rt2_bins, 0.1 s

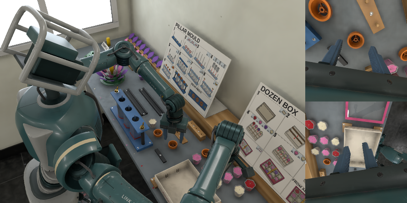R 399 -384 230, -1 0 -100, -94 -34 1, 28. L 448 -49 58, 0 0 -100, 71 -71 0, 58. Base. Camera -9 -725 992, 35 66 -66, 88 -48 -1

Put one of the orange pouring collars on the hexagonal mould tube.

0 128 128 128 128 128 128 191 128 128 121 128 128 128 120 128 128 128
